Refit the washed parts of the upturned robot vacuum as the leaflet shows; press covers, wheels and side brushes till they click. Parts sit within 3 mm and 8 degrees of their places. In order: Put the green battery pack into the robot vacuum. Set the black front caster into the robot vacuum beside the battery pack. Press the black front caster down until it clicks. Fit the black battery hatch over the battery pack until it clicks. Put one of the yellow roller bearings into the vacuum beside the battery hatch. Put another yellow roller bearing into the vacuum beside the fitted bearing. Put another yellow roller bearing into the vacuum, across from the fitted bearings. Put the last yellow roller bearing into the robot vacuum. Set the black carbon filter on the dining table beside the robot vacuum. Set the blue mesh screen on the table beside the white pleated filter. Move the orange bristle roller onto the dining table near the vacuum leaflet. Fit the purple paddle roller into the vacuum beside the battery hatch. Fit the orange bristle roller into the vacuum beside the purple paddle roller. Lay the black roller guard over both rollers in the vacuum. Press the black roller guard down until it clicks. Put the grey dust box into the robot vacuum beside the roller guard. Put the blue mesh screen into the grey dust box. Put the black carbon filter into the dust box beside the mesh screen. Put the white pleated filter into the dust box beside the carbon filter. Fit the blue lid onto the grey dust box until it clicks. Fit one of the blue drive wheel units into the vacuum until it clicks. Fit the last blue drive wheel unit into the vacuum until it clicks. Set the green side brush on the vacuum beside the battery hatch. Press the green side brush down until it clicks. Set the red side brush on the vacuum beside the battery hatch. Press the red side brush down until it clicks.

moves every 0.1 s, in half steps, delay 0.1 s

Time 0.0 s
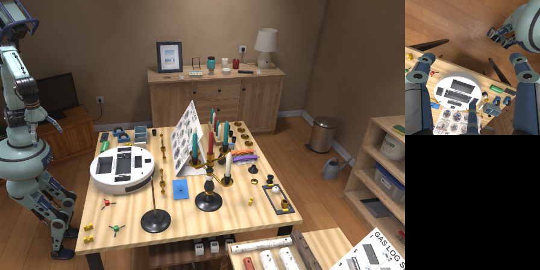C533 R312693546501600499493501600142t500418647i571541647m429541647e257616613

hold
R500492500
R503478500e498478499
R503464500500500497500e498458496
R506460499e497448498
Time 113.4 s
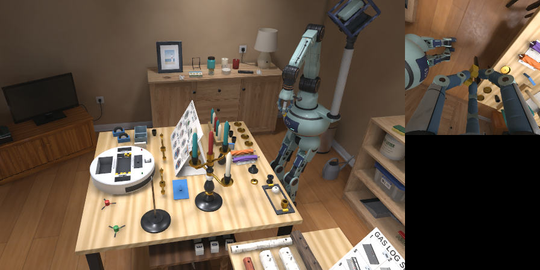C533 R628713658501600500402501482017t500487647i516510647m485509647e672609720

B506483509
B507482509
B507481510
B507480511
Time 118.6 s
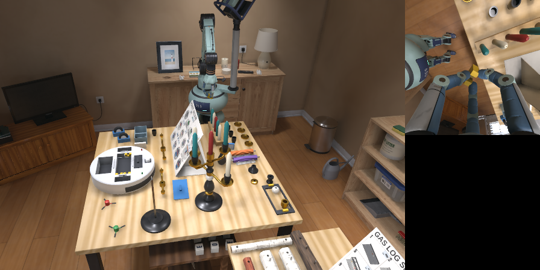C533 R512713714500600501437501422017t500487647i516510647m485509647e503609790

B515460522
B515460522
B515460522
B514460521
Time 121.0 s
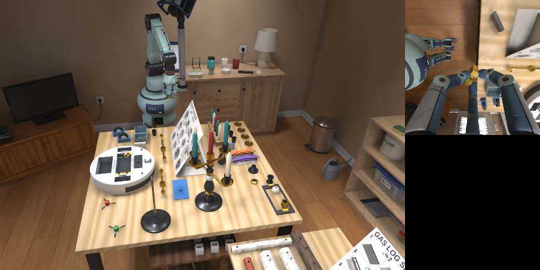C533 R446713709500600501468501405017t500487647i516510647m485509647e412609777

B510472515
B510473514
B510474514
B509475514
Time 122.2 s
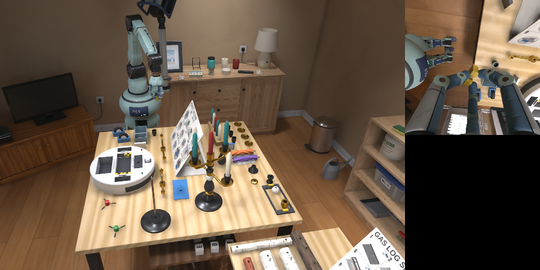C533 R426713702500600501480501402017t500487647i516510647m485509647e384609765

B506483509
B506484509
B506485508
B505486508
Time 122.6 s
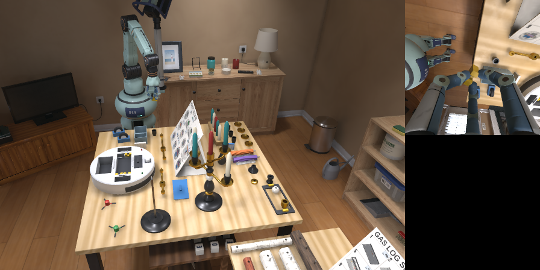C533 R421713700500600501483501402017t500487647i516510647m485509647e378609762

B504487507
B504488506
B504489506
B504490505
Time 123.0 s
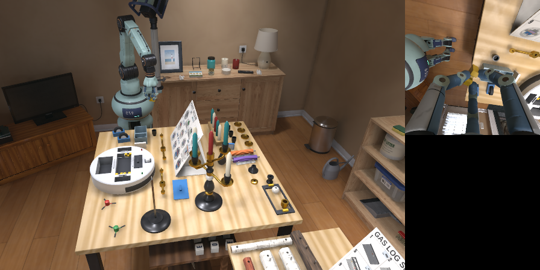C533 R417713699500600501485501401017t500487647i516510647m485509647e373609760

B503491505
B502493504
B502494504
B502494503
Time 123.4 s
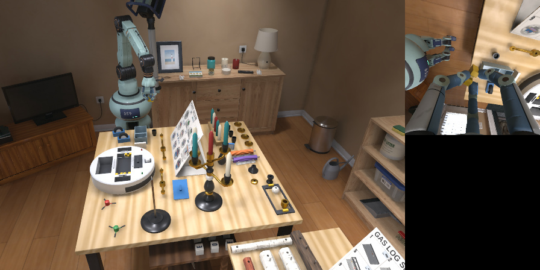C533 R415713697500600501486501401017t500487647i516510647m485509647e370609758

B502495502
B501497502
B501498501
hold
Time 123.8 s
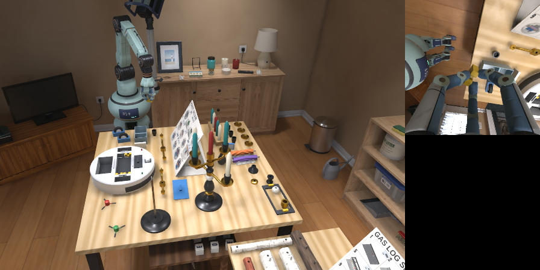C533 R414713697500600501487501401017t500487647i516510647m485509647e369609758

hold
hold
hold
B501500500
B509502501
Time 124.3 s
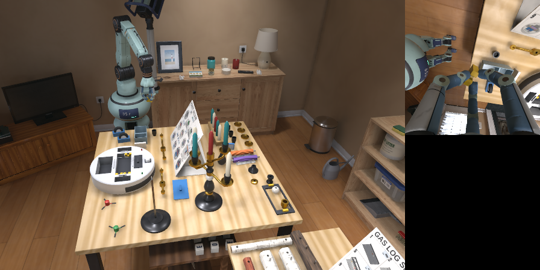C533 R414713697500600501487501401017t500487647i516510647m485509647e369609757

B524504503
B539507504
B547508504
B546508504
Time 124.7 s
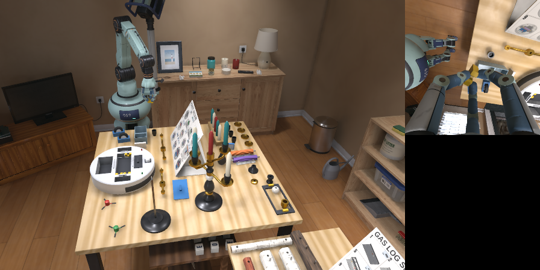C533 R419713686500600500488500401017t500487647i516510647m485509647e374609744

B536506504
B520504503
hold
hold
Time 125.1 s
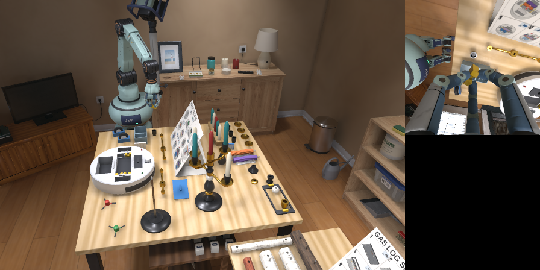C533 R425713673500600501489501401017t500487647i516510647m485509647e378609734

hold
hold
hold
hold
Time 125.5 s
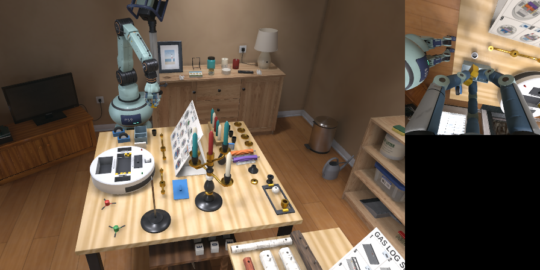C533 R424713674500600501488501401017t500487647i516510647m485509647e378609735

hold
hold
hold
hold
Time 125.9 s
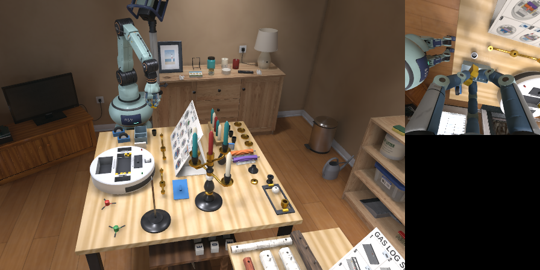C533 R424713674500600501488501401017t500487647i516510647m485509647e378609734

R492506481500498500500
R481514460
R471522437500494500500
R463526418500492500500
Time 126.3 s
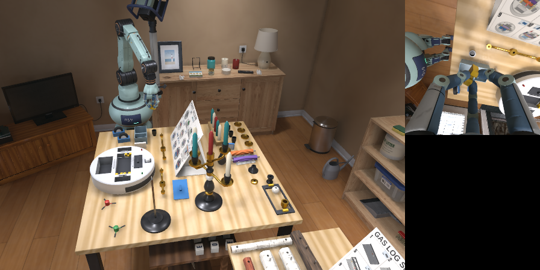C533 R421715668500600501490501401017t500487647i516510647m485509647e379611729

R459530409500490500500
R459532407498488499500
R459530407497488500500
R459530407497488500500
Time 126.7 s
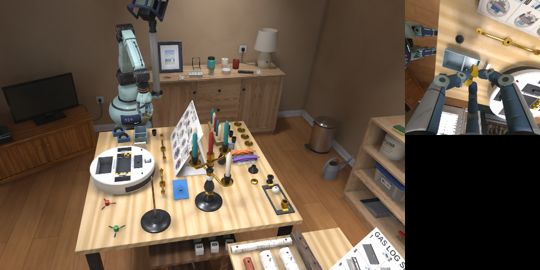C533 R413721649501600501498501400017t500487647i516510647m485509647e381617715

R459530407497488500500
R459530407497488500500
R459530407497488500500
R459532407497486500500
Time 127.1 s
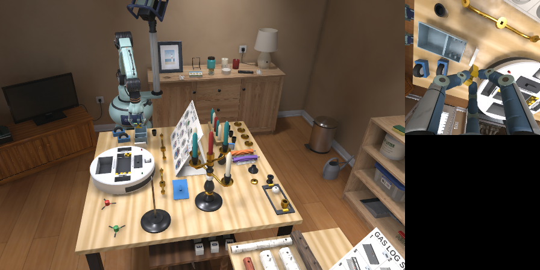C533 R404728628500600501507501400017t500487647i516510647m485509647e381626699

R459532407498486499500
R459530407498488499500
R458532408497490500500
R460532412497492500500
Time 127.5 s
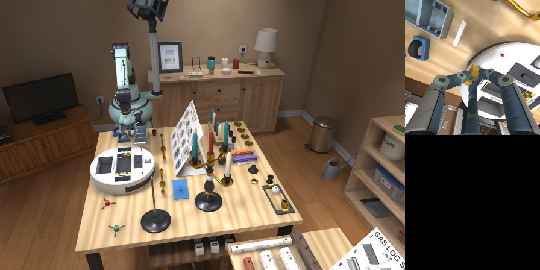C533 R394734608501600501516500401017t500487647i516510647m485509647e378640684

R468530424497492500500
R474528439
R482522461
R490516480
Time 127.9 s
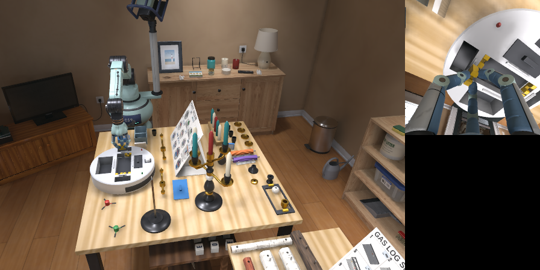C533 R388741593501600500521500402017t500487647i516510647m485509647e376654674

R497508490
hold
hold
hold
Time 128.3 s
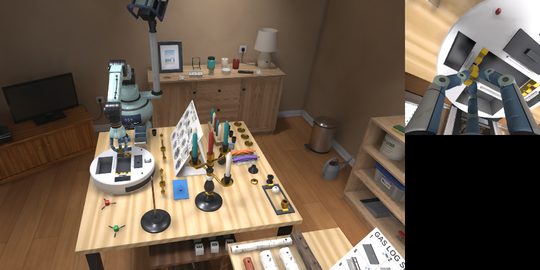C533 R387742591501600499520499402017t500487647i516510647m485509647e376655674

R500502500500498500500
hold
R500500500
hold
R500500500
R498506499499500502500
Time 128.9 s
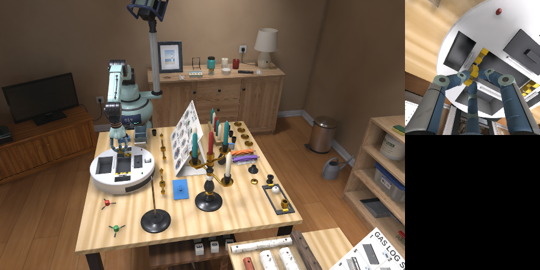C533 R387742591501600499521499402017t500487647i516510647m485509647e376655674

R497512498
R497512498499500502500
R498512499
R501510498
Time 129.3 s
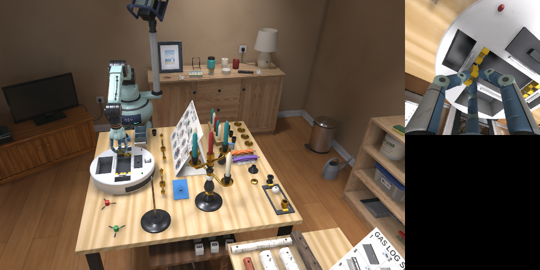C533 R386744590499600499521499402017t500487647i516510647m485509647e376656673

R501508498
hold
hold
hold
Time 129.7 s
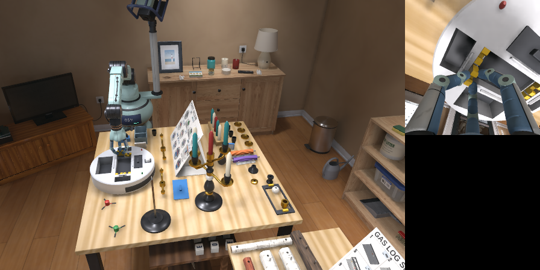C533 R386746590499600499521499402017t500487647i516510647m485509647e376657673

R499506502
R499510504
hold
hold
R500500500t500496499i504502500m497502500
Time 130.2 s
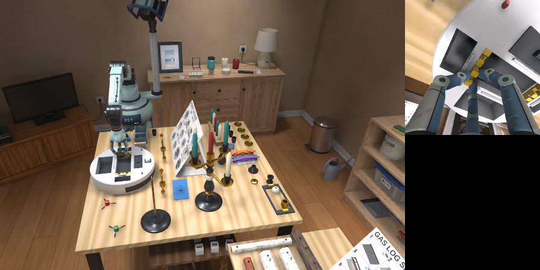C533 R386747591499600498521499402017t500487647i516510647m485509647e376656673

Ri503502499
Rt500496499
Rt500496499i504502500m497501499
R500500500t500495500i502501501m496502500
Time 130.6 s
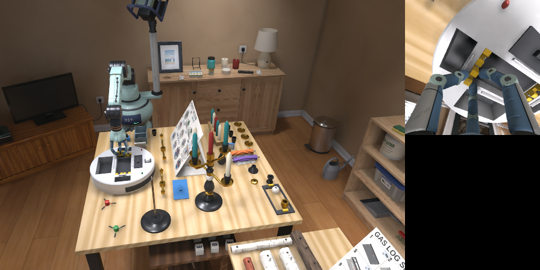C533 R386747591499600499521499402024t500483646i518512646m483511647e376657673

Rt500498500m497501500
Rt500499501i501499500
Rt500500502
Rt500501502
Rt500501502
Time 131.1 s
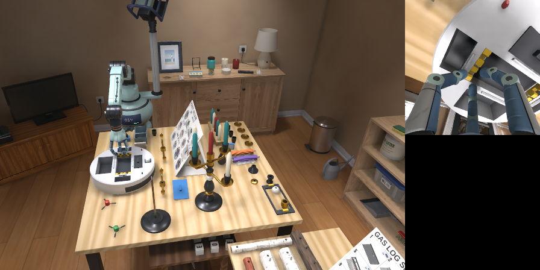C533 R386747591499600498521499402028t500481647i521512647m480512646e376657673

Rt500499501
Rt500497500
R500498500t500491499i501501500m498500500
R500478500t500488499i503501500m497501500
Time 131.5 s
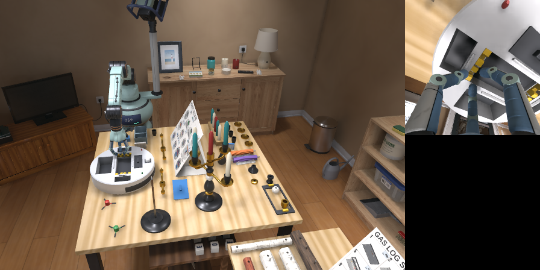C533 R386747590499600499521499402029t500481647i521512647m479512647e376657673

R503456505t500488499
R515450532500496500500t500496500i502501500
R530458562500492500500t500501500
R541476583500490500500
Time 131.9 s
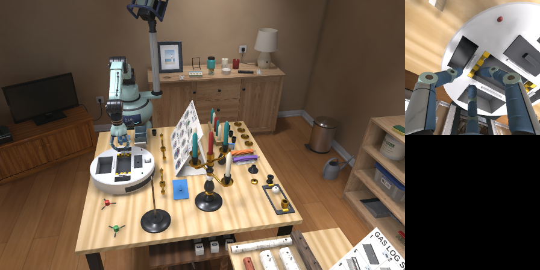C533 R390738597500600498524498403039t500471646i524513647m477513647e378646679

R547494595500490500500
R546506600503488500500
R548508601503488500500
R551510601503488500500
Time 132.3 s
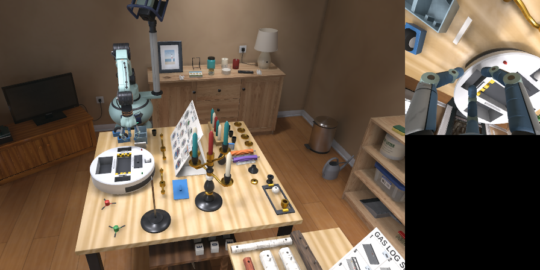C533 R400738619500600498532498405038t500473646i524513647m477513647e381632692

R550510598500486500500
R550510598500484500500
R553510598503486500500
R558512594503486500500
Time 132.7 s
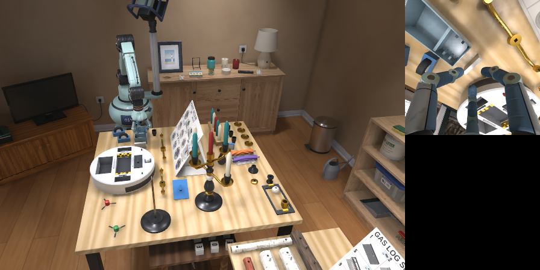C533 R411741640500600498542498409038t500473646i524513647m477513647e385624704

R564514591503484500500
R569514584503484500500
R573516582503484500500
R575514579501486498500
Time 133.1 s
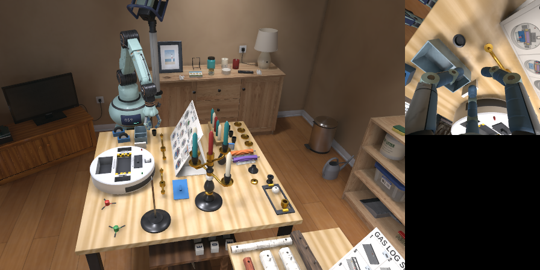C533 R426744659499600499553499415038t500473646i524513647m477513647e391621712

R579512577501486498500
R582510577501484498500
R580510576503484500500
R582508574503486500500
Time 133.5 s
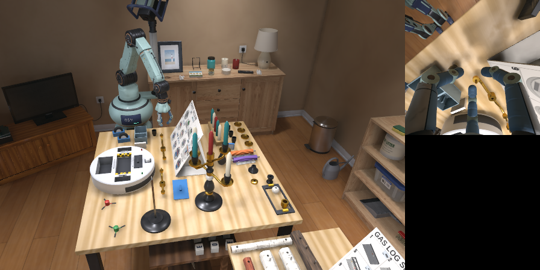C533 R443746676500600499562499422038t500473646i524513647m477513647e399621717

R583508573501488498500
R584510571501488498500
R588510566501488498500
R594510551501488498500
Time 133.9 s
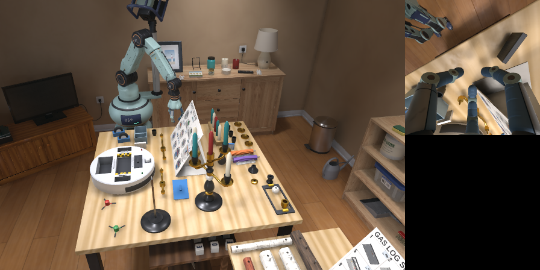C533 R462748692500600499569500428038t500473646i524513647m477513647e409624723

R598512531501488498500
R586512501501492498500
R567510479501494498500
R543510475
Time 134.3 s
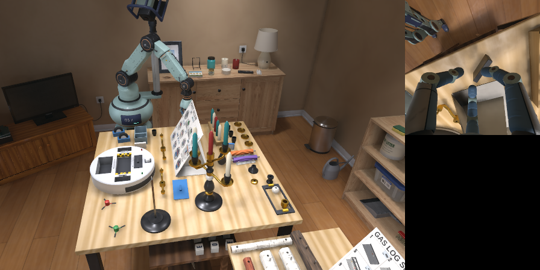C533 R480750694499600500574500433038t500473646i524513647m477513647e421632722

R522512484
R509508495
R501504498
hold
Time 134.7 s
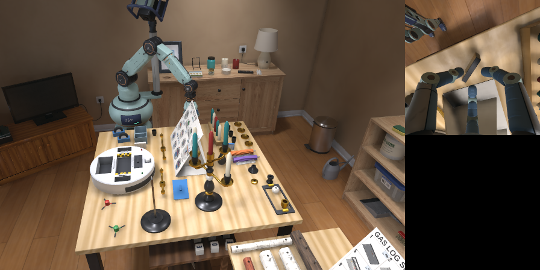C533 R483752692500600500574500433038t500473646i524513647m477513647e423634721

hold
hold
R500518497
R498534496500498500500
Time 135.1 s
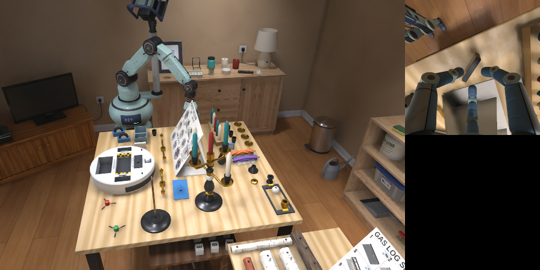C533 R483754692500600500574500433038t500473646i524513647m477513647e424635720

R498536496
R498528499
R500514500
hold
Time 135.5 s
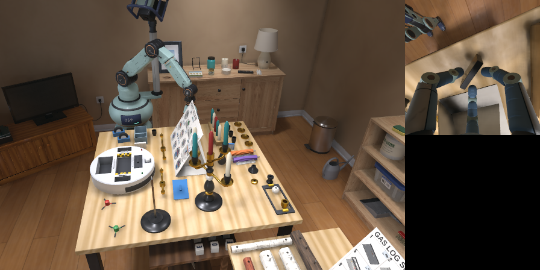C533 R483760691500600500575500434038t500473646i524513647m477513647e426638719

hold
Rt500507501i495497501m505497501
Rt500506502
Rt500506502i495497501
Rt500507501i493496499m506496499
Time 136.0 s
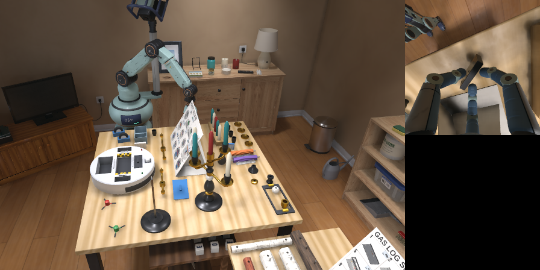C533 R483760691500600500575500434028t500479648i520511648m481511648e426638719

Rt500509499m506497499
Rt500510498
Rt500511497i496498499m504498499
Rt500512497i495496498m505496499
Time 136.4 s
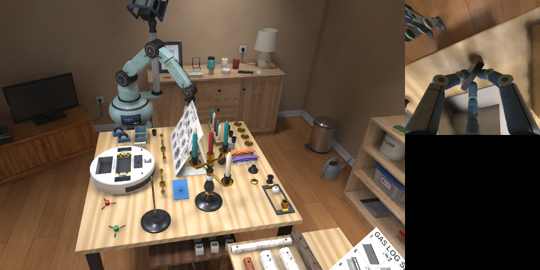C533 R483760691500600500575500434018t500485648i515510648m485510647e426638719

Rt500513496i493493497m506493498
Rt500515494i493491496m506491497
Rt500517491i493489495m506488495
Ri494487495m505487495
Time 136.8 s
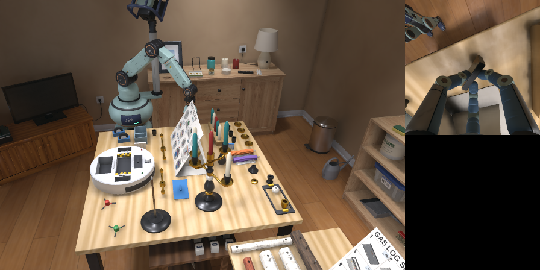C533 R483759691500600500575500434016t500487649i514511648m486511648e426638719

R500498500
R500480500
R500458500
R500430500500502500500
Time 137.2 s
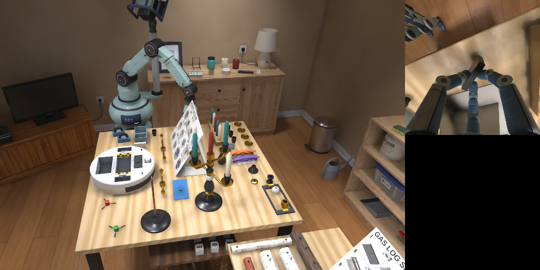C533 R483755691500600500575500434016t500487649i514510648m486510648e424635720

R497410500
R485404506500504500500
R467414512502504501500
R437446506502504501500
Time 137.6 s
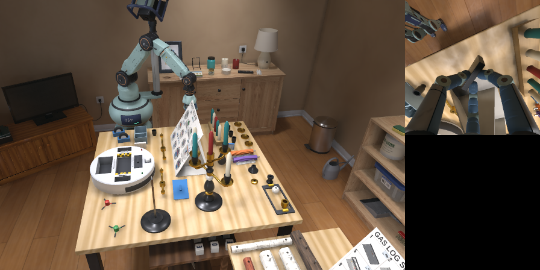C533 R479736693501600500573499432016t500487649i514510648m486510648e414626725

R412478492502504501500
R409496467502504501500
R416500442500504500500
R422500428499506502500
